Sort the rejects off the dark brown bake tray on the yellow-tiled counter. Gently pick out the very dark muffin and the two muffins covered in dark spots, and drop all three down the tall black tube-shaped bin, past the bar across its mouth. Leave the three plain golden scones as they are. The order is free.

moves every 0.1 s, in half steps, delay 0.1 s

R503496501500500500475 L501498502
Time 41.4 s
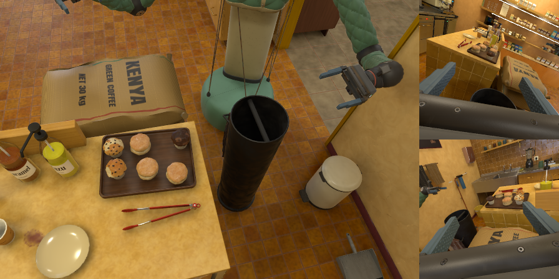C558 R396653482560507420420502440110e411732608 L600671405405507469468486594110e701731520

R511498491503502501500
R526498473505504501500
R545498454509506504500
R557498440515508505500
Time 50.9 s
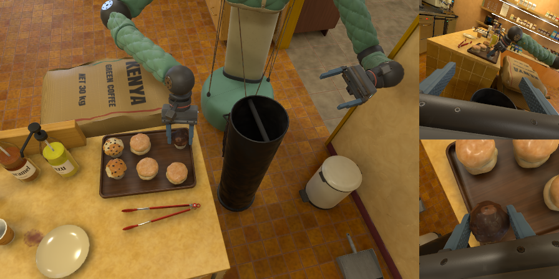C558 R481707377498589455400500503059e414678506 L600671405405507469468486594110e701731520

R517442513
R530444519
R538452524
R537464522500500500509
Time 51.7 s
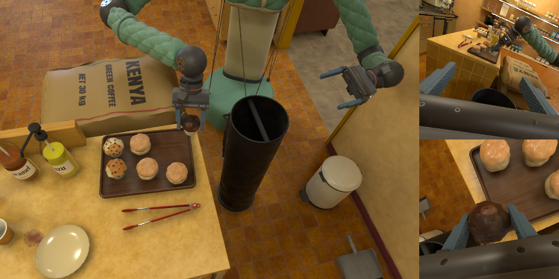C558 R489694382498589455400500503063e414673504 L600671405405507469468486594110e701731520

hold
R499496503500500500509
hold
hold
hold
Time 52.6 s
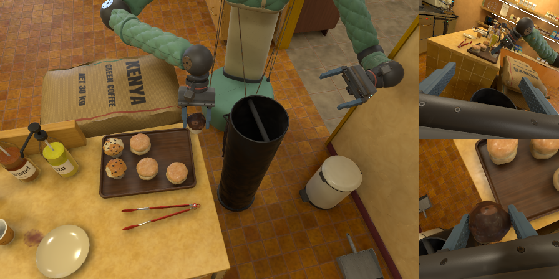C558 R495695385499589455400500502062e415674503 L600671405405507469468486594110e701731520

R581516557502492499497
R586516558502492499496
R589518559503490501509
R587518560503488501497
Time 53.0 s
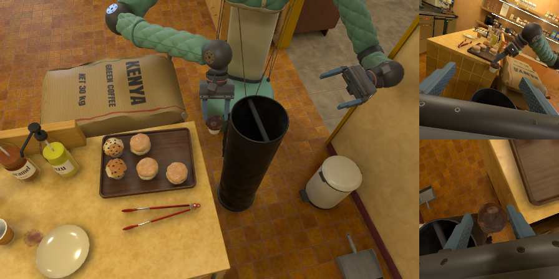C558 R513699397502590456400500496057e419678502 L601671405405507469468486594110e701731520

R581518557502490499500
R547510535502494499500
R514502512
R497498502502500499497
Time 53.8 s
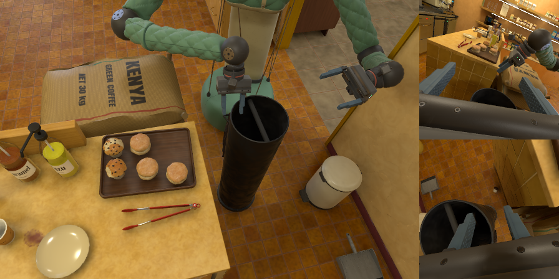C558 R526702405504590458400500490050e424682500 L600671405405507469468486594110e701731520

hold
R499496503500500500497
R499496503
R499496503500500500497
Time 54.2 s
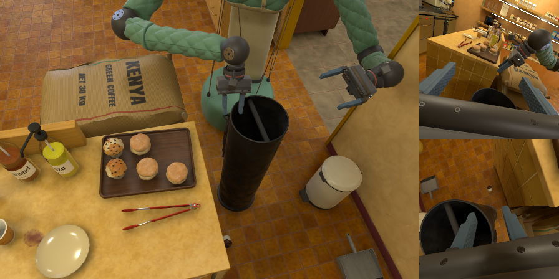C558 R526702405504591458400500490044e424682499 L600671405405507469468486594110e701731520

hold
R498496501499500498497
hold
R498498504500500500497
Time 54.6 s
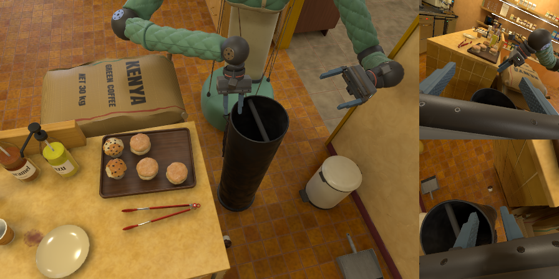C558 R526702405504590458400500490038e424682499 L601671405405507469468486594110e701731520

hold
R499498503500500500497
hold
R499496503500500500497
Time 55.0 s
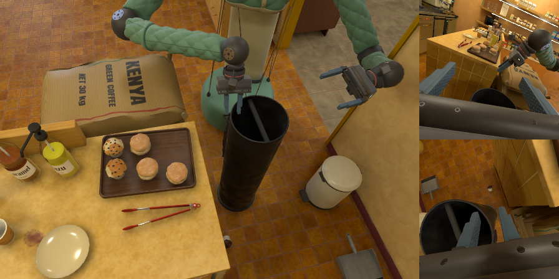C558 R526702405504591458400500490032e424682500 L601671405405507469468486594110e701731520

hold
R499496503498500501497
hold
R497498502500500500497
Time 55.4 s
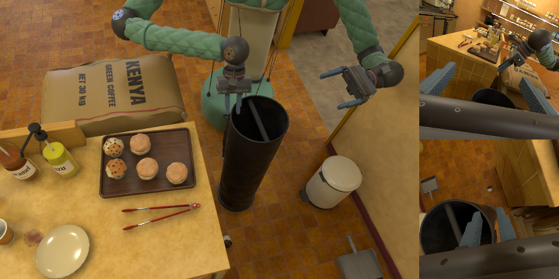C558 R526702405504590457400500490026e424682499 L600671405405507469468486594110e701731520

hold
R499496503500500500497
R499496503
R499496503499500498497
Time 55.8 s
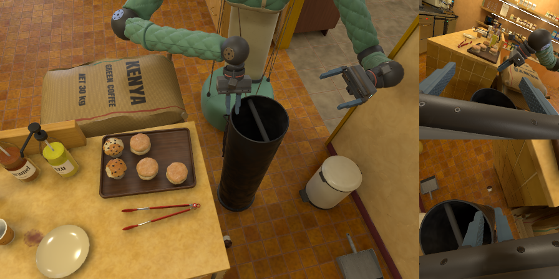C558 R526702405504590458400500490020e424682500 L600671405405507469468486594110e701731520

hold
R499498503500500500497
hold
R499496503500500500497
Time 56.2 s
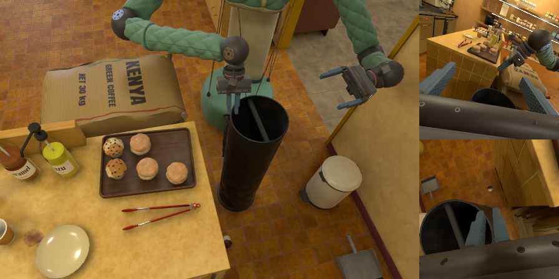C558 R526702405504590458400500490014e424682500 L600671405405507469468486594110e701731520

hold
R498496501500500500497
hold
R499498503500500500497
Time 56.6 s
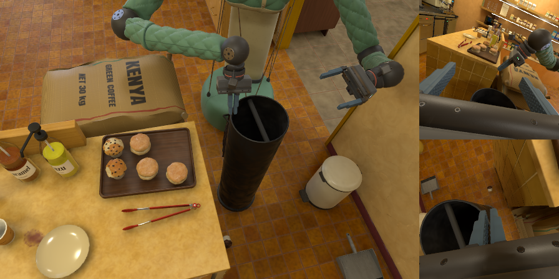C558 R526702405504590458400500490006e424682500 L601671405405507469468486594110e701731520

hold
R491496501500500500540
R471490494499502498540
R449486489499506498540
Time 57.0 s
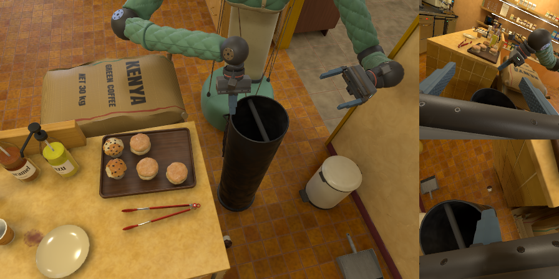C558 R525702405504591458400500490001e424682500 L601671405405507469468486594110e701731520

R430482484499508498540
R417480478498510497540
R406478475497514495533
R400476474499516494500
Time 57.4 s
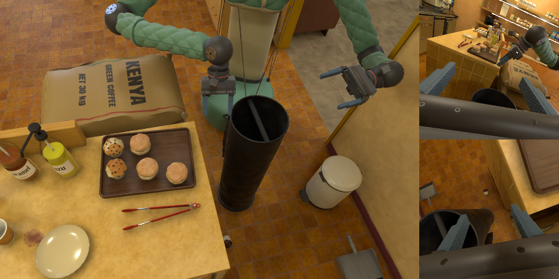C558 R510699400503590457400502497082e417680504 L600671405405507469468486594110e701731520

R397474473500518496500
R397474473497520495500
R399476472497520495500
R397476473499520494500
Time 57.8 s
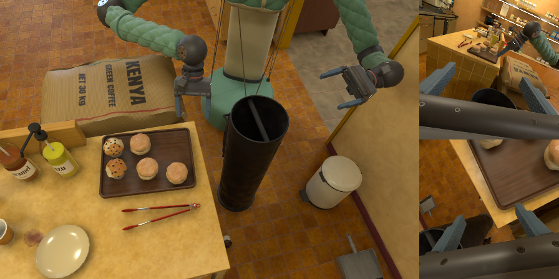C558 R489694394501589455401506510085e409677511 L601671405405507469468486594110e701731520

R400474474499520494500
R397474473497520495500
R397478473497520495500
R395480472497520495500
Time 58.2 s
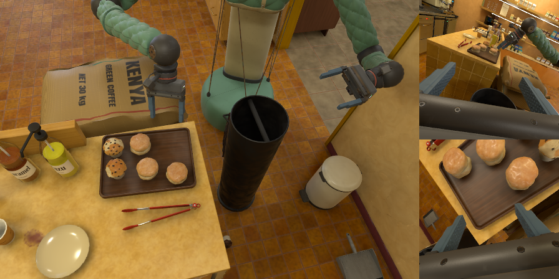C558 R468690388498589454404510524085e404674516 L600671405405507469468486594110e701731520

R398482475497518495500
R400486474498516497500
R407492477498514497500
R417498478498510497500
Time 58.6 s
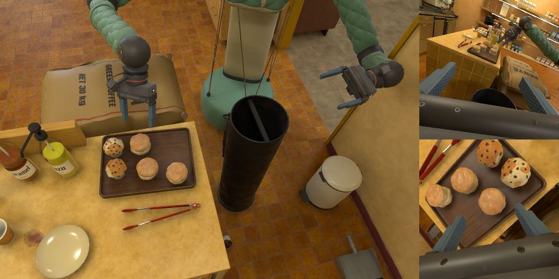C558 R447687382496589454408514536085e400672519 L600671405405507469468486594110e701731520

R426504482499508498500
R437506484499506498500
R447508490
R461506493
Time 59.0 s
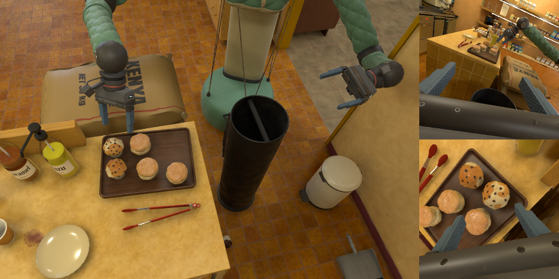C558 R432688378495588454410516541085e398671520 L600671405405507469468486594110e701731520

R480502498
hold
hold
hold
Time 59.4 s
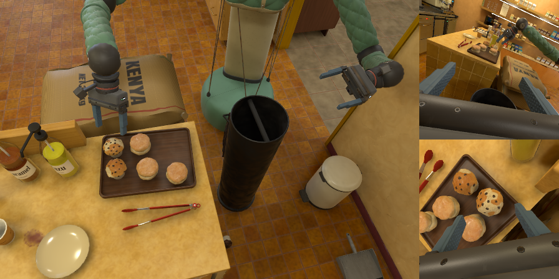C558 R428689377495588453410516541085e398671521 L600671405405507469468486594110e701731520

hold
R501498502
hold
hold
R499496503
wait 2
R498510497
R497526488
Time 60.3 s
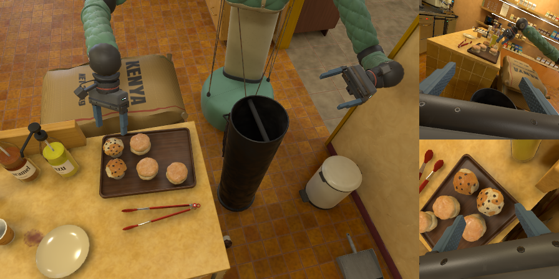C558 R428689377495588453410516541085e398671521 L600671405405507469468486594110e701731520

R495542480
R496546477
R496544477
R498538480500500500489
